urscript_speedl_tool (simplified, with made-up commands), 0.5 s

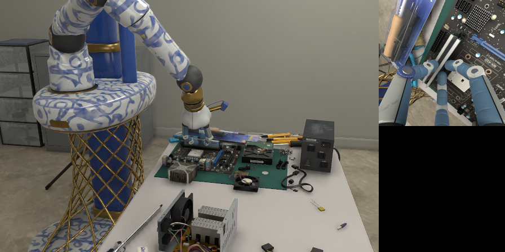R 29 458 1166, 13 89 44, -26 45 -85, 14, tips 0 -16 148, 13 7 147, -13 8 147. Camera 497, 0 33 94, 100 1 0

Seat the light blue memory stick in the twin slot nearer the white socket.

speedl(in_tool([0.000, 0.000, 0.000, 0.00, 0.00, 0.00]), a=5)
rq_move(255)
set_thumb([0.000, -0.005, 0.000])
set_index([-0.011, -0.007, 0.001])
set_middle([0.012, -0.008, 0.001])
